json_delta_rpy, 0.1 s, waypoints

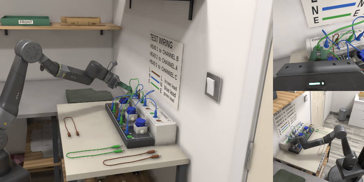R 726 -264 133, 63 -59 -51, -68 -73 0, 12. Base. Camera -481 -1269 636, 75 59 -31, 63 -78 4

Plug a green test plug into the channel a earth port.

{"arm": {"position": {"x": 2.0, "y": 0.0, "z": 10.0}, "rotation": {"roll": -1.0, "pitch": -0.5, "yaw": 0.0}, "grip": 0.00}, "base": {"forward": 0.7, "left": -0.6, "turn_left": 0.0}}
